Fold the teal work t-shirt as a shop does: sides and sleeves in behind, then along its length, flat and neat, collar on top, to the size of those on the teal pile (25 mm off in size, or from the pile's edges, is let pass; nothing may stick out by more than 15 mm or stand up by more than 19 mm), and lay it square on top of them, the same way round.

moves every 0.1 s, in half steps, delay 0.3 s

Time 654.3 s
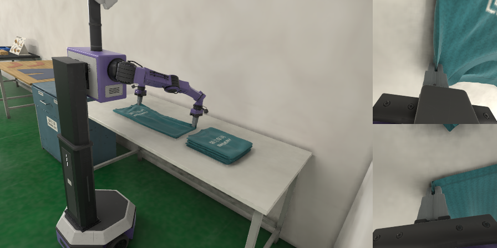C523 R532672649491599489438486423004e488585595 L413672743492599489438486423003e360591694

hold
hold
hold
R500498500500500500514 L500500502500498500514
R500498500500500500522 L500498502500498500522
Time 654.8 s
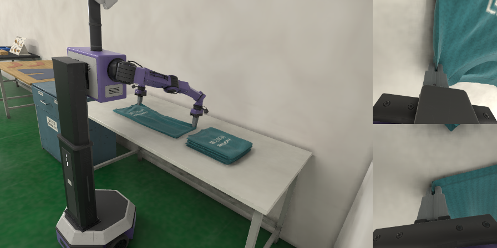C523 R532672649492599489438486422004e488585595 L413672743492599489438486423003e360591694

R502496500 L501496502
R502496500500500500518 L501494502500500500518
R502494500 L501494502
R501492502500500500507 L501492502500500500507
R501488502 L501490502
R501484502502500499504 L503484503502500500504
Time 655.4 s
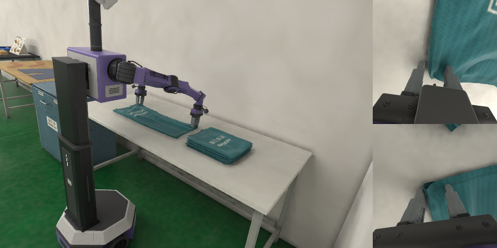C523 R532672649492599489438486422044e488584595 L413671744492599489438486423043e361590694

R503478505505500497500 L503478503505500497500
R505470503505500495504 L503470503505500495504
R503464503507500496500 L503464503508500494500
R500458500508500494504 L500458500508500494505e457490516
R497452497508500494500 L499454496508500494500
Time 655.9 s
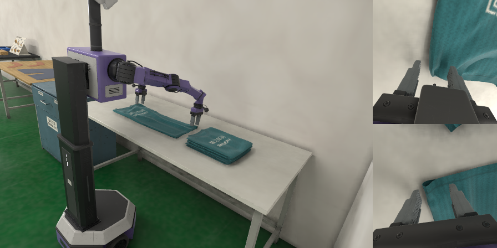C523 R532669650493599491438488422059e491580593 L414669745492599490438488422058e358589696

R491446494510500494505e538436448 L496448491508500494504
R484438490510500494500e538436439 L493440486508500492500
R480436489510500494500 L492436482508500492500
R484452492507500496500 L494452484
L496474491503500497500
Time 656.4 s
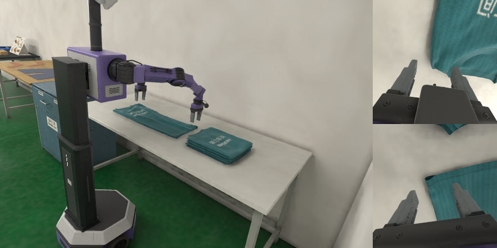C523 R532659650497600496438495422068e499567583 L414659744497600496438495422067e347586699

hold
L500500500
R500500500500500500500
hold
hold
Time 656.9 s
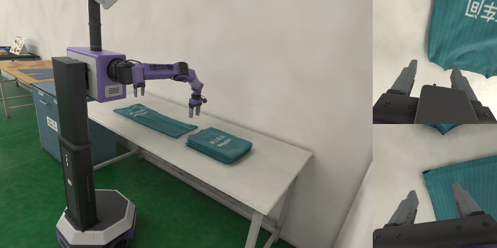C523 R530652649500600500438500422068e501562578 L413652742500600500438500422067e341583700

hold
R497500503500496500500 L501500494500498500500
R493500504500492500500 L503500486500494500500
R488500507500490500500 L503500478500490500500
R484500506500488500500 L502500474500486500500
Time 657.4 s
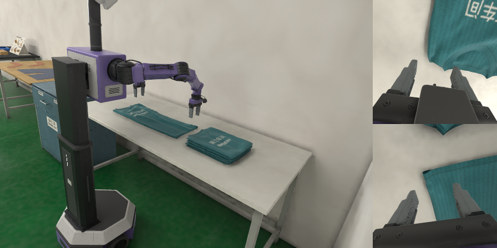C523 R530652649500600500438500422068e501562578 L413652742500600500438500422067e341583700

R482500508500486500500 L502500469500484500500
R481500510500484500500 L504500468500484500500
R481500510500482500500 L504498466500482500500
R479500511500482500500 L507498465500482500500
R477500511500480500500 L506500460500480500500
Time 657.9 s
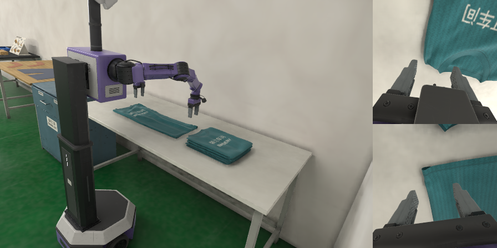C523 R527652650500600500444500417068e501561579 L413652737500600500445500417067e339582700

R474498512500478500503 L506500458500480500503e492502500
R472498514500476500500 L509500457500478500500e494506499
R469498515500476500500 L509500455500476500500
R469500517500476500500 L512500453500474500500
R467502516500474500500 L511500449498474500500
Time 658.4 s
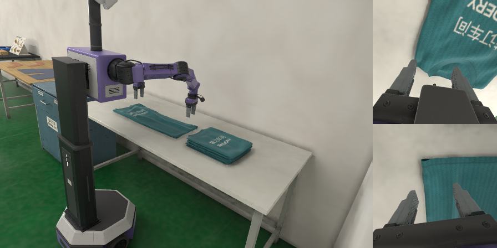C523 R522652652500600500457500410071e500561580 L415652729500600500457500410070e337582700

R466500518500472500500 L513500448498472500500
R465500518500470500500 L514500446498472501500
R462500519500470500500 L516500444500470502500
R460500521500468500500 L517498442500470500500
R459500523500468500500 L517500440500468500500e508502500
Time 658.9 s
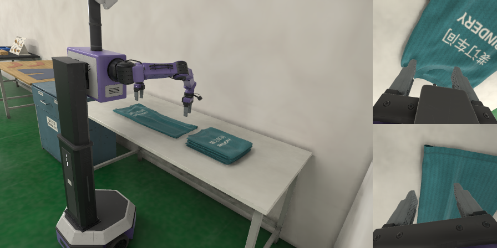C523 R516652656500600500474500403071e499561582 L417652719500600500474500403070e336582700

R459500523500466500500 L517498440500466500500e508502500
R457500524500466500500 L520500437498464500500e515504500
R454500526500464500500 L520500437500464500500e518500501
R452500527500462500500 L523502434500462500500e523502500
R448502528500458500500 L526502430500460500500e529502499
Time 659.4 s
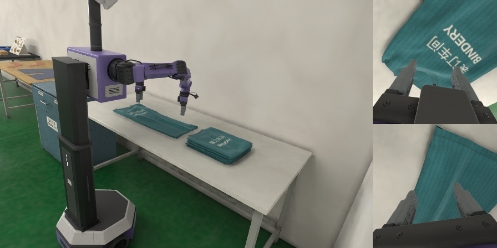C523 R508652660500600500497500400071e497561586 L420652707500600500497500400070e338581700

R445504529500456500500 L529502427498456500500e533504498
R445506531500454500500 L529504425498454500500e538504497
R442508533500452500500 L532506423500452500500e540504496
R442508535500452500500e480518532 L532508423500452500500
R442510535500452500500e478520531 L532510423500452500500
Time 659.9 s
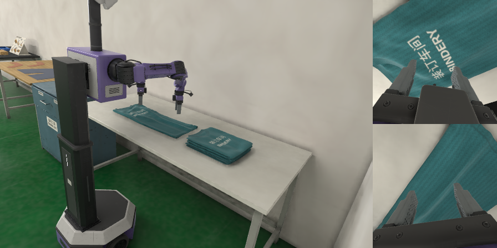C523 R497653666500600500526500403071e494563591 L425652693500600500526500403070e344582700

R442510535502456500500e476522529 L533510428500454500500e530506495
R444510533502458500500 L534512432500458500500e550504490
R447512532500462500500 L533512434500462500500e550502488
R449514528500468500500 L534514440498468500500e551504486
R453514529500472500500 L532514446498472500500e545508485
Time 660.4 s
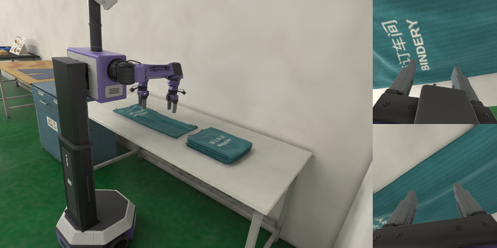C523 R485654673500600500557500418071e490567597 L432654678500600500557500418070e353583699

R456514526500478500500 L531514452498478500500e541510484
R459516525500482500500 L530516456500482500500e539512483
R462520521502486500500 L529520460500486500500
R464522520502488500500 L528522462500488500500
R470524519502490499500 L527524468500490498500
